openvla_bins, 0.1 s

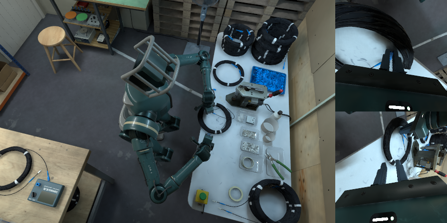R 248 159 1246, 30 -32 90, 25 -88 -40, 24. L 282 -1 1437, 14 42 90, -24 -87 44, 8. Base. Camera 2053, 0 -44 -90

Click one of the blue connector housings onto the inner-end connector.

128 128 128 128 128 128 55 128 128 128 128 128 128 75 128 128 128
